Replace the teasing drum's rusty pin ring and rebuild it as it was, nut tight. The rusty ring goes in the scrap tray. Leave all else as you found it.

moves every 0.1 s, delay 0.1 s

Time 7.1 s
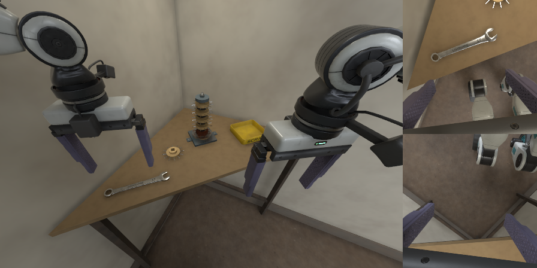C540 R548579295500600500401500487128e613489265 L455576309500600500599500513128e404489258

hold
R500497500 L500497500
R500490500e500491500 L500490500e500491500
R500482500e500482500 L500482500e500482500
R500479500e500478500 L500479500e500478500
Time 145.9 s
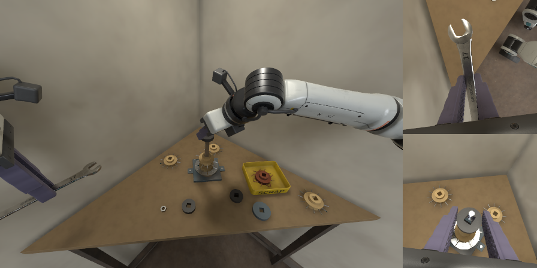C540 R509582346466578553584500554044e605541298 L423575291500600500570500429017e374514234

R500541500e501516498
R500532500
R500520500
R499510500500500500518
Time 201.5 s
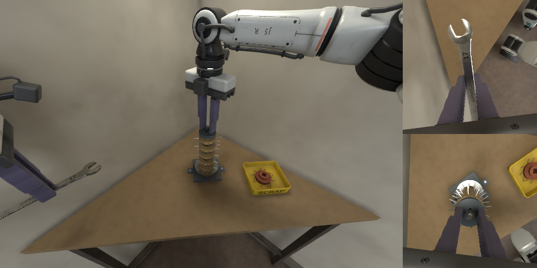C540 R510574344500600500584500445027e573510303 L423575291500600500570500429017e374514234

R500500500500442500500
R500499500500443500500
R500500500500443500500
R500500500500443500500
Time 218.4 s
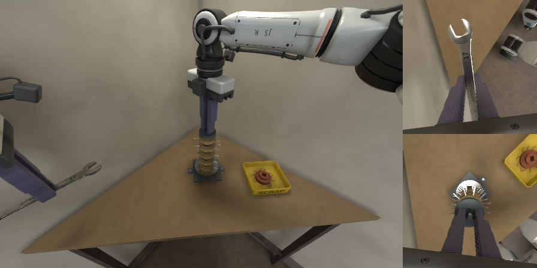C540 R510574344500600500556500417016e573510303 L423575291500600500570500429017e374514234

R500500500500557500500
R500500500500553500511
R500500500500533500500
R500500500500512500500
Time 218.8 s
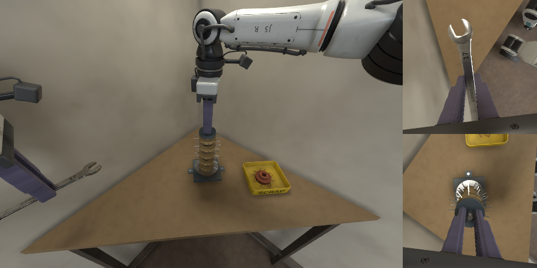C540 R510574344500600500480500402016e572507302 L423575291500600500570500429017e374514234

hold
R500500500500496500500
R500500500500475500500
R500500500500454500500e501504502
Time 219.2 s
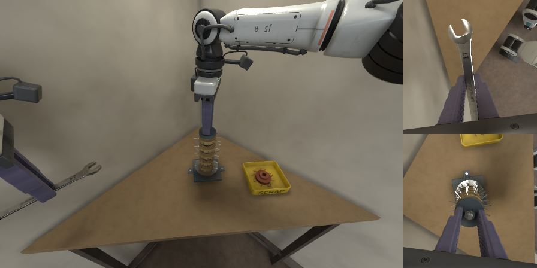C540 R510574344500600500482500402027e572507301 L423575291500600500570500429017e374514234

R501500500500445500500
R500500500500443500500
R500500500500442500500
R500500500500442500500
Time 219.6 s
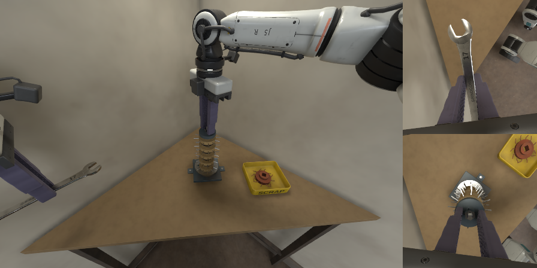C540 R510575344500600500561500420027e573510303 L423575291500600500570500429017e374514234

R500500500500443500500
R500500500500443500500
R500500500500443500500
R500500500500442500500
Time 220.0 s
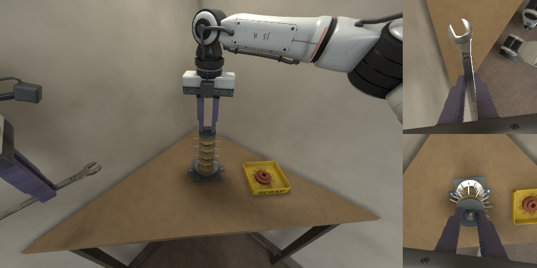C540 R510575344500600500600500495027e573513304 L423575291500600500570500429017e374514234

R500500500500442501500
R501500500500443500500e502502500
R500500500500443500500
R499500500500442500500
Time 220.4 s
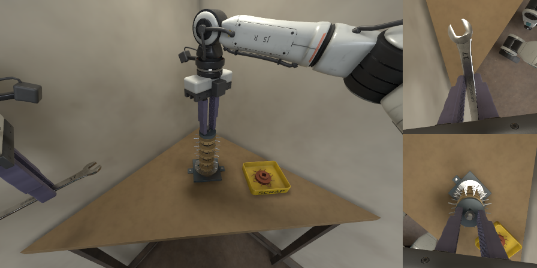C540 R510574344500600500568500573027e574516305 L423575291500600500570500429017e374514234

R500500500500443500500
R501500500500443500500
R501500500500442500500
R500500500500442500500
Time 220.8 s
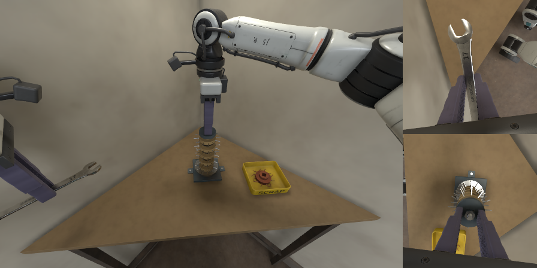C540 R510574344500600500487500599027e574518306 L423575291500600500570500429017e374514234

R499501500500443500500
R500500500500443500500
R500500500500443500500
R500500500500443500500
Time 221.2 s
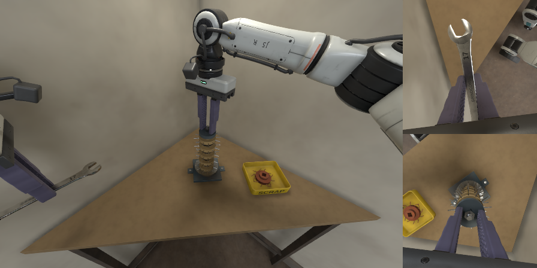C540 R510574344500600500416500554027e574521306 L423575291500600500570500429017e374514234

R500500500500442499500
R500500500500446499473e499500500
R500500500500467500500
R500500500500489500500
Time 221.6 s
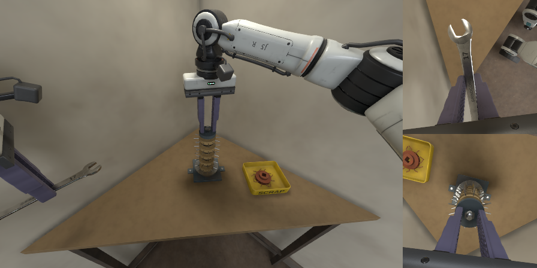C540 R510575344500600500403500477027e574522307 L423575291500600500570500429017e374514234

R500500500500498500500
hold
hold
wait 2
R500500500500524500500
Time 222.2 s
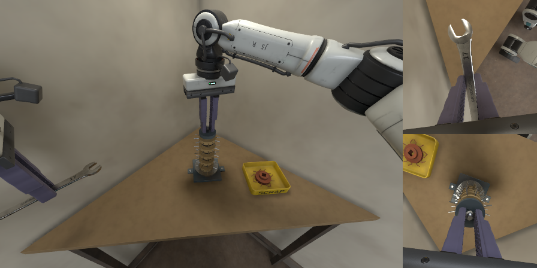C540 R510575344500600500404500473016e573522307 L423576291500600500570500429017e374514234

R500500500500549500500
R499500500500557500500
R499500500500557500500
R499500500500557500500
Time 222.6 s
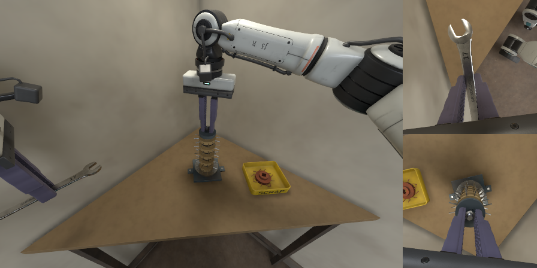C540 R510575344500600500408500540016e573521307 L423576291500600500570500429017e374514234

R499500500500557500500
R499500500500558500500e500494498
R499500500501558501500
R499500500501557500500
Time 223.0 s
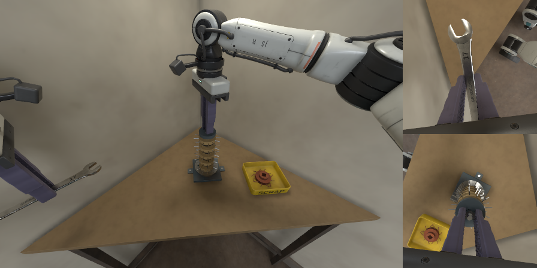C540 R510575344500600500472501596016e573519306 L423575291500600500570500429017e374514234

R499500500500557500500
R499500500500557500500
R499500500501558500500e501492497
R499500500501558500500
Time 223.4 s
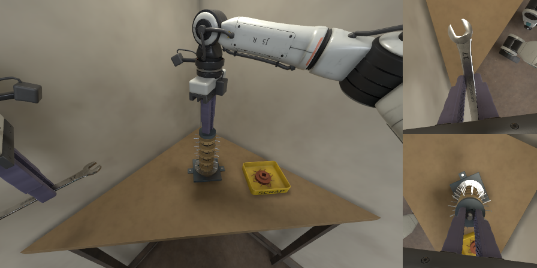C540 R510575344500600500555500584016e573518306 L423575291500600500570500429017e374514234

R499500500501557500500
R499500500500557500500
R499500500500557500500
R499500500501557500500
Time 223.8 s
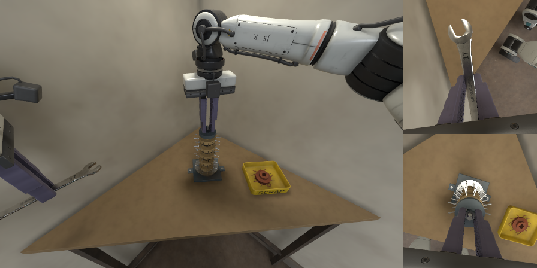C540 R510575344500600500597500522016e573515305 L423575291500600500570500429017e374514234

R499500500501558500500e499490496
R499500500500558500500
R500500500500557500500
R500500500500557500500
